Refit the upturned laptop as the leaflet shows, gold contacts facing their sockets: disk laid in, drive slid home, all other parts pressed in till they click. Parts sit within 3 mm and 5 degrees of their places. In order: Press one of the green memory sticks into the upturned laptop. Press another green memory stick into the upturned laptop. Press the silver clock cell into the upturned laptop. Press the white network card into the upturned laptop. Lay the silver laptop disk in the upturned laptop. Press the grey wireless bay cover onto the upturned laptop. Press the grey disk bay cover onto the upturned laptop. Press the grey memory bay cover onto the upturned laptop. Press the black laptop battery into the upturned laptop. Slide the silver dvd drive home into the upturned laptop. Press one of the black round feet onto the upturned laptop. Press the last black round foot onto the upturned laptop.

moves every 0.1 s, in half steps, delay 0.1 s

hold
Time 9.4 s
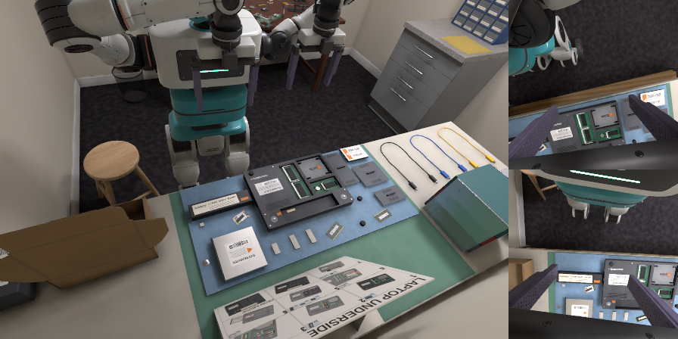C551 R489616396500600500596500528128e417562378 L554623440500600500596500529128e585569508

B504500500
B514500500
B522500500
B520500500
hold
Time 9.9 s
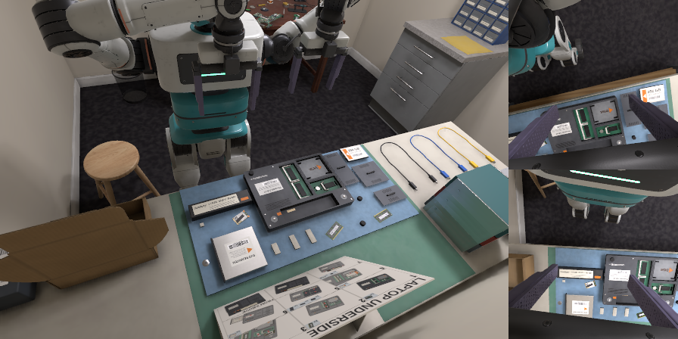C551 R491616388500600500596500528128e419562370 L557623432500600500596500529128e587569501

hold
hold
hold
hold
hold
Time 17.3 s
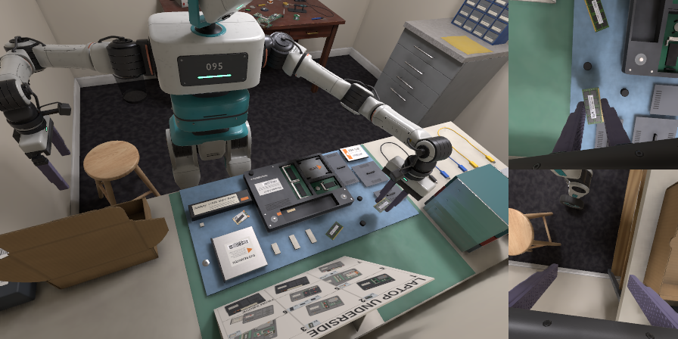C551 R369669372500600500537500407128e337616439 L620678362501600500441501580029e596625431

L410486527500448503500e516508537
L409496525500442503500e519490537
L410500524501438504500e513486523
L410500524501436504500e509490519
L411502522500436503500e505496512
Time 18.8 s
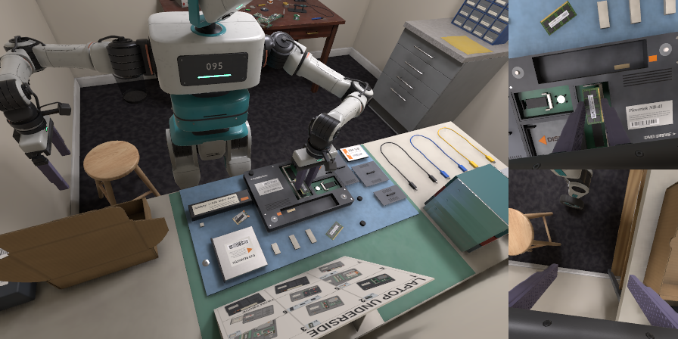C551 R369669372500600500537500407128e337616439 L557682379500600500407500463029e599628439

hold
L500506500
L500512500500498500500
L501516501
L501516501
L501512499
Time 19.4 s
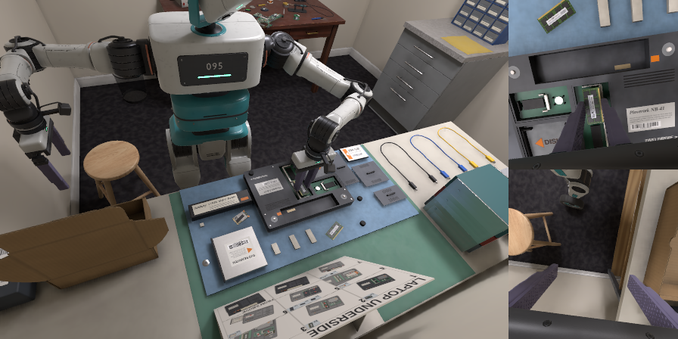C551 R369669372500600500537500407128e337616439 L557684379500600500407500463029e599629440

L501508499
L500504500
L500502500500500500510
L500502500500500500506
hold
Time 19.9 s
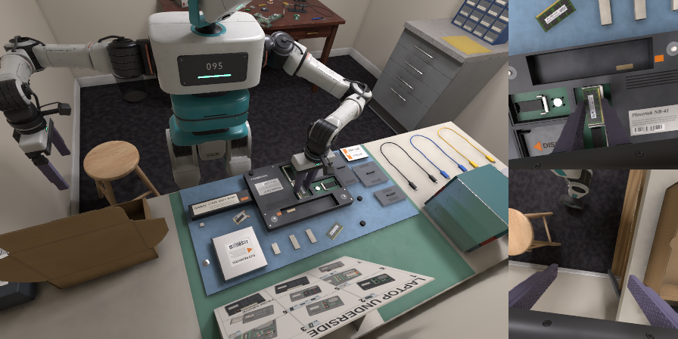C551 R369669372500600500537500407128e337616439 L557687379500600500407500463029e599630440

hold
hold
hold
hold
hold
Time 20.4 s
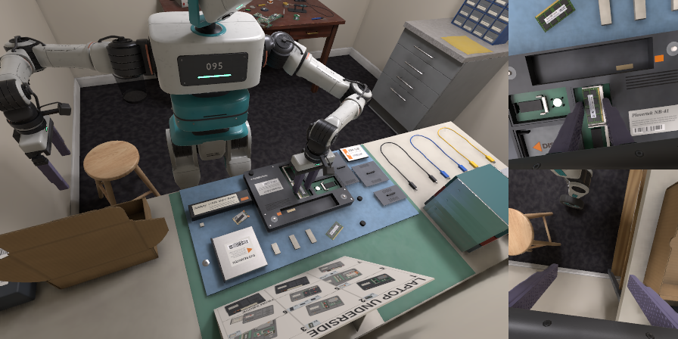C551 R369669372500600500537500407128e337616439 L557687379500600500407500463035e599630440

L500494500
L500488500500500500465
L499488499
L499492499
L500498500
L500504500
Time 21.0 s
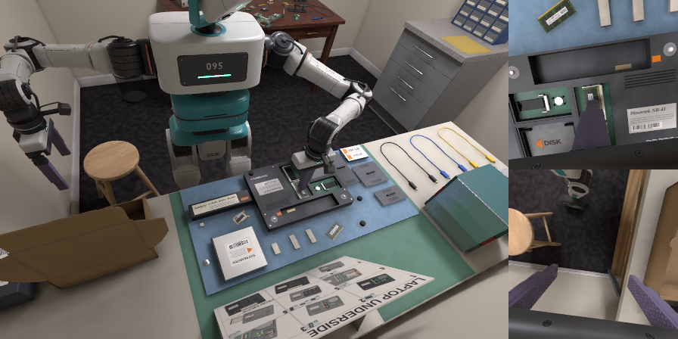C551 R369669372500600500537500407128e337616439 L557684379500600500407500463000e599629440

L500508500
L500510500
L500512500
L500510500
L500510500
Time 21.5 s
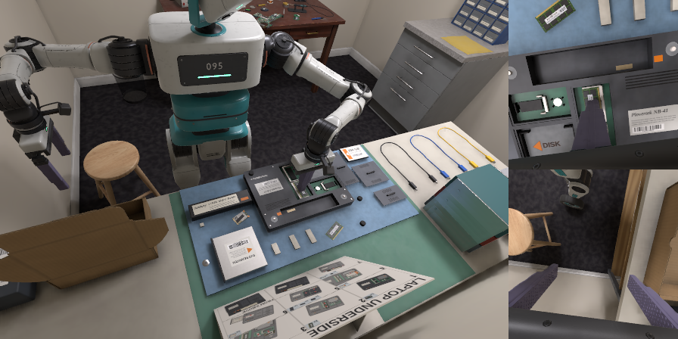C551 R369669372500600500537500407128e337616439 L557686379500600500407500463000e599630440

L500514500
L500518500
L500522500
L500522500
L500518500
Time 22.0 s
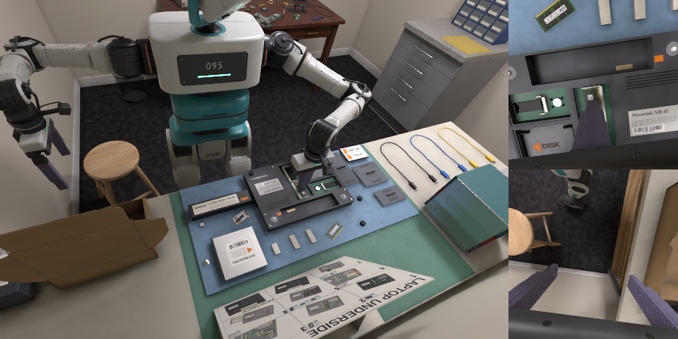C551 R369670373500600500537499407128e337616439 L557687379500600500407500463000e599630440

L500506500
L500494500
L500490500
hold
hold
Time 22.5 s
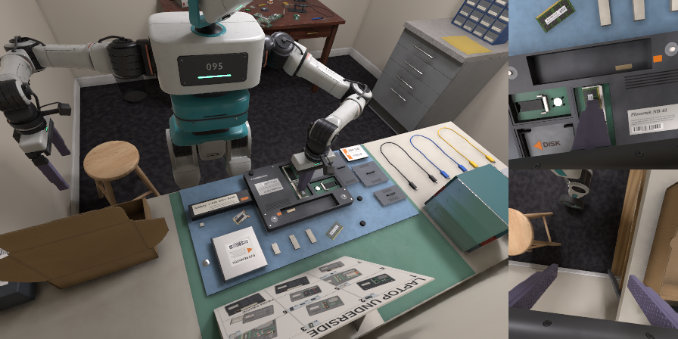C551 R369669372500600500537500407128e337616439 L557686379500600500407500463000e599630440

hold
L503482497
L507464490500506500500
L525460463500526500500
L543468438500550500540
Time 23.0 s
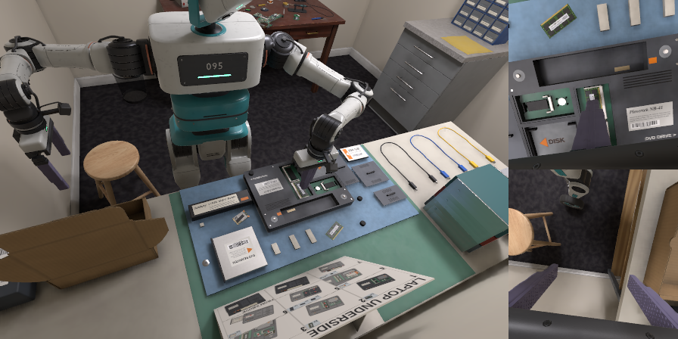C551 R369669372500600500537500407128e337616439 L558680377500600500406500467000e599628439

L551480428500568500540
L551492428500580500540
L551498428499584499538
L551502428499582499500
L549510430497576500500
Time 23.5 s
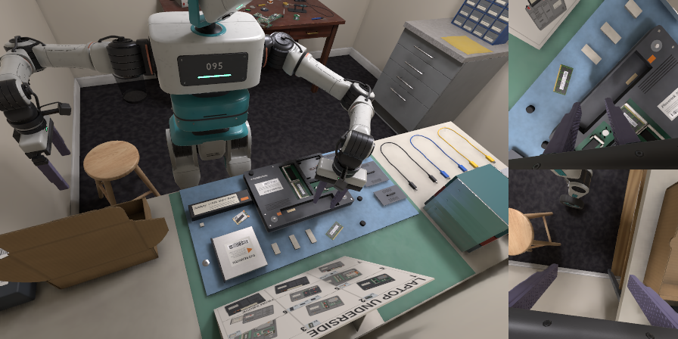C551 R369669372500600500537500407128e337616439 L572677357499600501407499536044e595624429

L546516432497564500500
L536522450497540497500
L519524471497518497500
L509516489
L504506496
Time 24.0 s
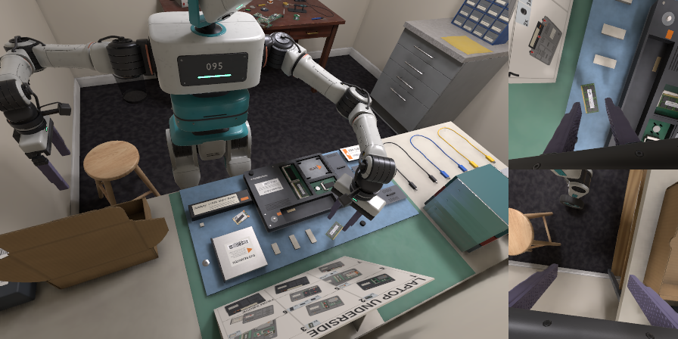C551 R369669372500600500537500407128e337616439 L581681344499600500429499570044e589622419

L501502499
hold
L500504500
L504516499500498500500
L506530497500496500500
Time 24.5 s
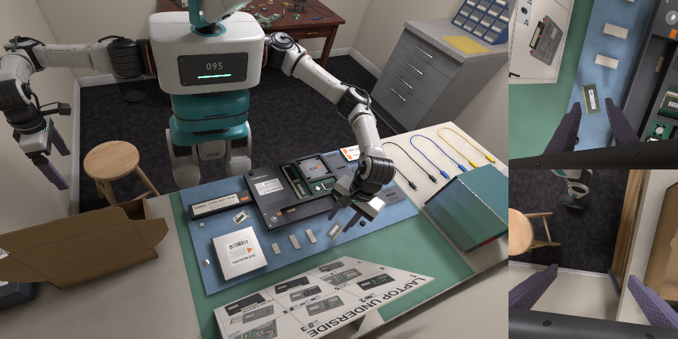C551 R369669372500600500537500407128e337616439 L582682344500600500428500570044e589622419

L503540497
L501544499
L501536499
L501522499
L499510499
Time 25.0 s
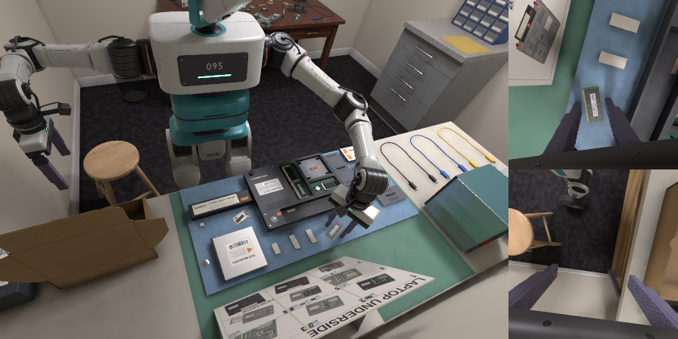C551 R369669372500600500537500407128e337616439 L583693344500600500427500569044e587626419

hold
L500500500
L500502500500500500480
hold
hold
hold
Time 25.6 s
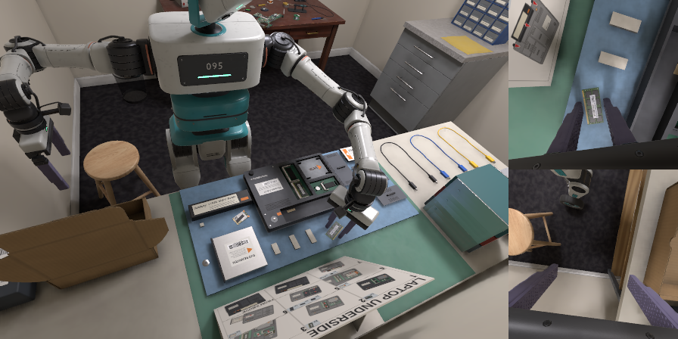C551 R369669372500600500537500407128e337616439 L582693344500600500427500569029e587627419

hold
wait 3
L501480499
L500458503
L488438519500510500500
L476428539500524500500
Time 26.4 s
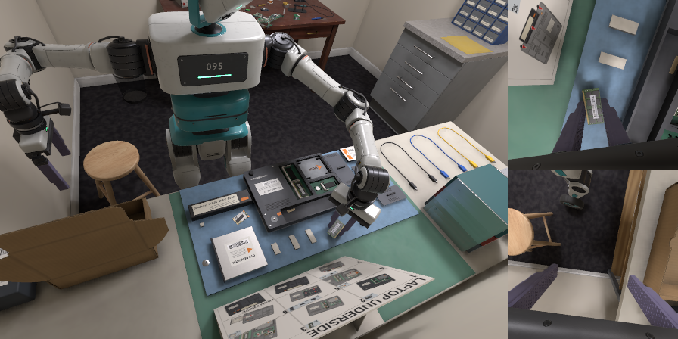C551 R369669372500600500537500407128e337616439 L582689344500600500427500569029e588625419

L464444558501546501500
L458468572503566500500
L456484573503580500500
L456492571504586502500
L459498568504588502500
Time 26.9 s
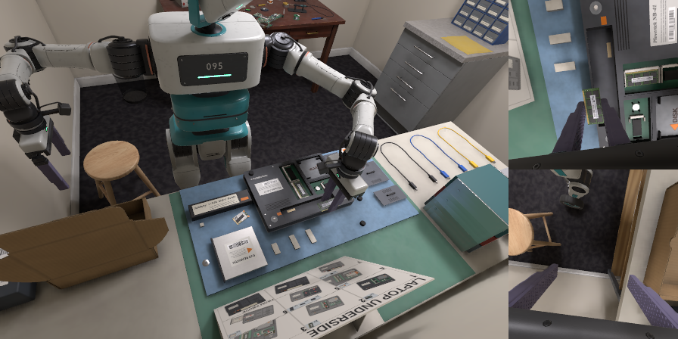C551 R369669372500600500537500407128e337616439 L573676359501600499469502595029e596621430

L460502565501590501500
L460502565501590501500
L458502566503588500500
L458504569503586500500
L456508571503584500500
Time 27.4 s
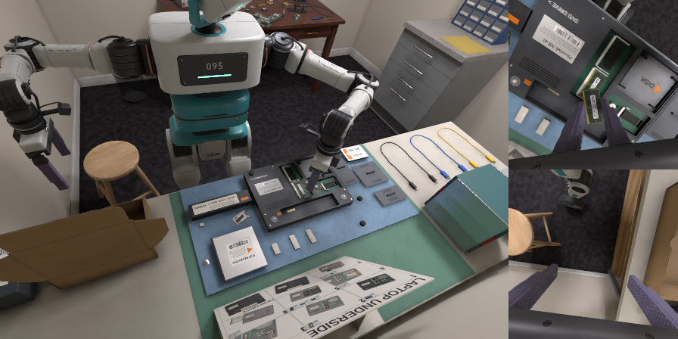C551 R369669372500600500537500407128e337616439 L561676378501600499551501586029e601621440

L455514572501576501500
L458520569501562501500
L470524550503538500500
L484526526503516500500
L493516510
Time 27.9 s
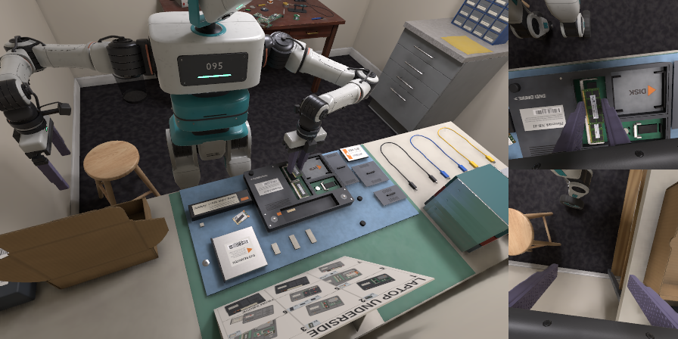C551 R369669372500600500537500407128e337616439 L550680396500600499592500539029e603622448

hold
L500500500
hold
L500502500
L501508501
L501514501
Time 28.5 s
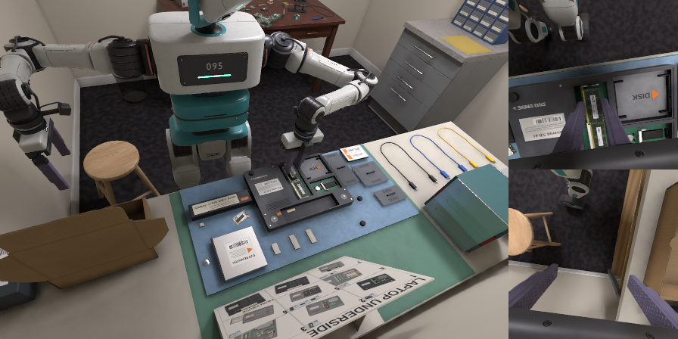C551 R369669372500600500537500407128e337616439 L549682397500600500593500537029e603623448

L501516501
L500514500
L500512500
L500508500
L500504500
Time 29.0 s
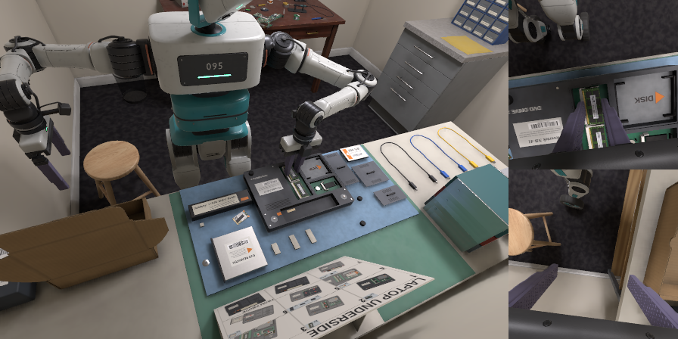C551 R369669372500600500537500407128e337616439 L550686397500600500593500537029e603624449

L500504500500500500510
L500502500500500500506
hold
hold
hold
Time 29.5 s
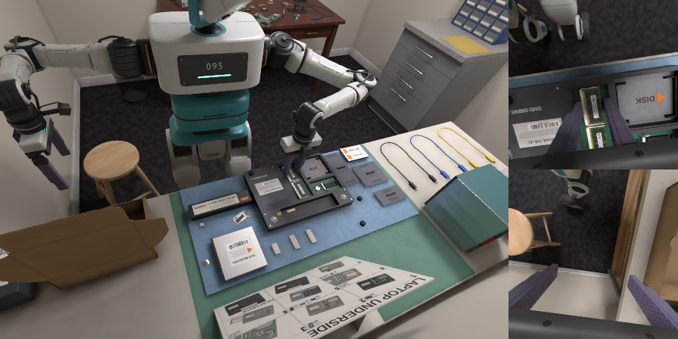C551 R369670372500600500537500407128e337616439 L549687397500600500593500537039e603624449

hold
hold
hold
L500496500
L500490500500500500465
L500488497
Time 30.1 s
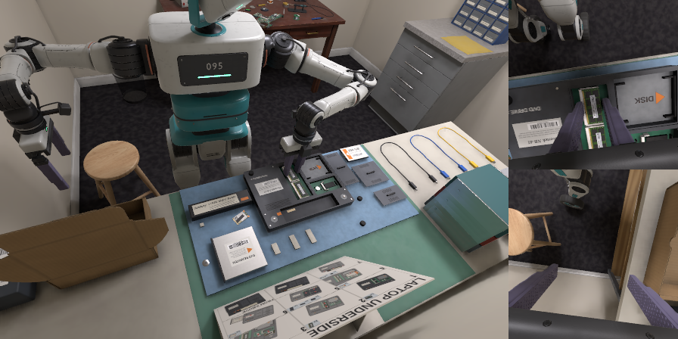C551 R369669372500600500537500407128e337616439 L550686397500600500593500537024e603624449

L501492499
L500498500
L500504500
L500508500
L500510500
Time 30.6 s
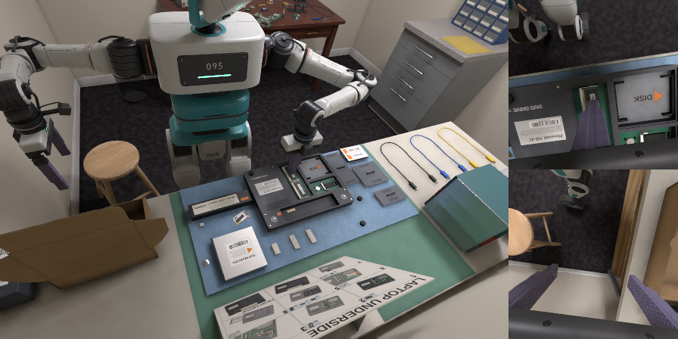C551 R369669372500600500537500407128e337616439 L550685397500600500593500537000e603624449

L500510500
L500510500
L500512500
L500516500
L500520500
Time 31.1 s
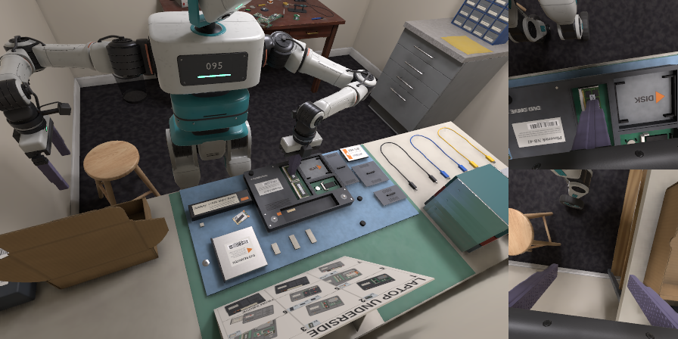C551 R369669372500600500537499407128e337616439 L550687397500600500593500537000e603624449

L500522500
L499522499
L499520499
L499506499
L499494499
L499492499
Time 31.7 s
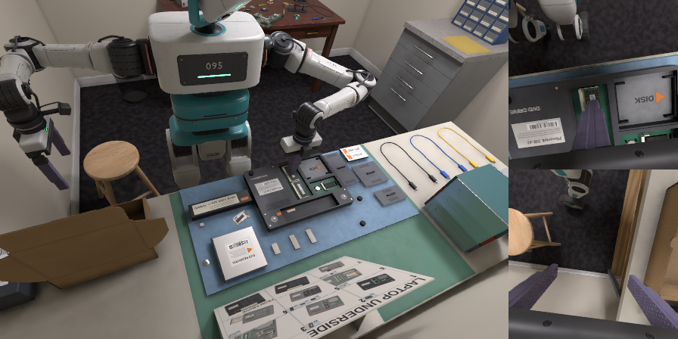C551 R369670372500600500537500407128e337616439 L550687397500600500593500537000e603624449

L500494500
hold
hold
L500488500
L499474501
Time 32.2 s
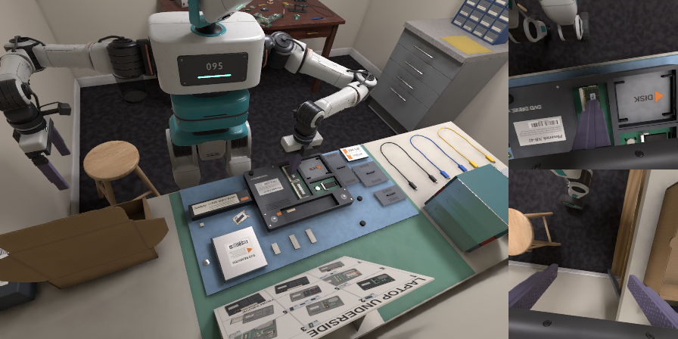C551 R369669372500600500537500407128e337616439 L550686397500600500593500537000e603624449

L500458500
L500450500
L500458500
L500472500e503486497
L500486500e503490500
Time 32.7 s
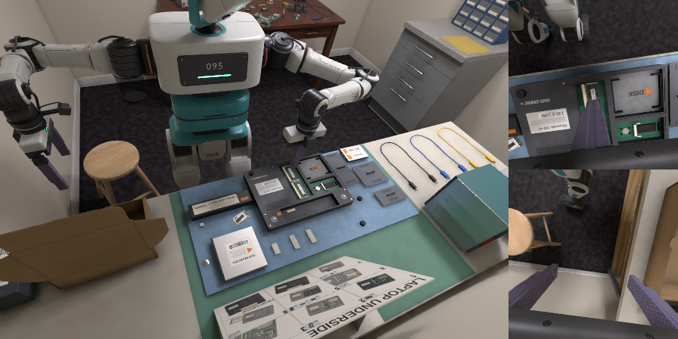C551 R369669372500600500537500407128e337616439 L550675397500600500593500537000e604620448

Le500496497
hold
hold
B500500499
B500500490
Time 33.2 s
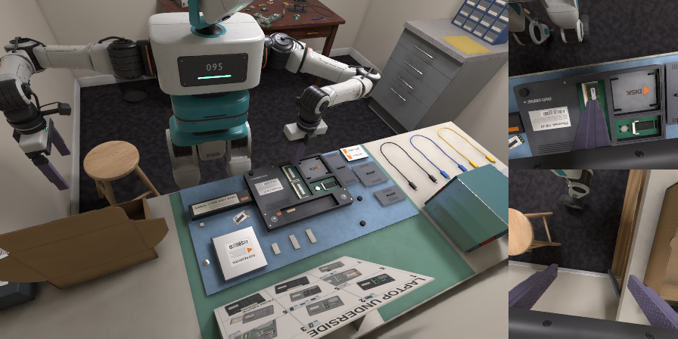C551 R369669372500600500537500407128e337617439 L550673397500600500593500537000e604619447

B500500474
R499500501 L499500499 B500500457
B500500445
R499500501 L499500499 B500500440
B500500442
